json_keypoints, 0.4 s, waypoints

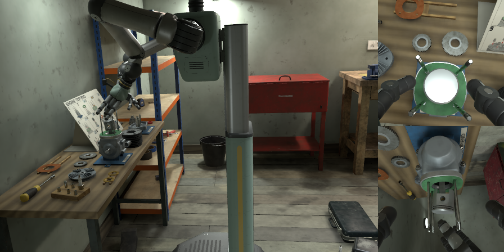R 488 -130 228, 0 71 -70, -100 0 0, 100, tips 0 -60 145, 23 102 129, 0 58 147, -23 103 129. L 486 8 237, 58 3 -82, 2 -100 -2, 56, tips 0 38 145, 23 -100 131, 0 -36 147, -23 -99 132. Base. Camera -113 1534 596, 14 -95 -27, -99 -13 -5
{"right": {"points": [488.5, -215.5, 311.8, 548.5, -130.2, 227.4, 428.5, -129.8, 227.9], "thumb": [0.0, -59.8, 145.3], "index": [23.0, 102.5, 129.3], "middle": [0.0, 57.8, 146.9], "ring": [-23.0, 102.9, 128.7]}, "left": {"points": [416.3, 4.5, 335.2, 486.6, -30.2, 236.6, 484.8, 46.2, 238.0], "thumb": [0.0, 38.2, 145.0], "index": [23.0, -100.3, 131.0], "middle": [0.0, -36.0, 146.7], "ring": [-23.0, -99.3, 132.0]}, "base": [0.0, 0.0, 0.000]}

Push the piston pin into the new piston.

{"right": {"points": [488.3, -215.7, 311.9, 548.4, -130.4, 227.4, 428.3, -129.9, 227.9], "thumb": [0.0, -59.4, 145.4], "index": [23.0, 102.3, 129.2], "middle": [0.0, 58.3, 146.9], "ring": [-23.0, 102.5, 128.2]}, "left": {"points": [415.6, 4.0, 358.7, 485.9, -30.7, 260.0, 484.0, 46.1, 261.6], "thumb": [0.0, 38.0, 145.1], "index": [23.0, -102.0, 129.4], "middle": [0.0, -36.6, 146.7], "ring": [-23.0, -102.8, 129.5]}, "base": [0.1, 0.1, 0.000]}
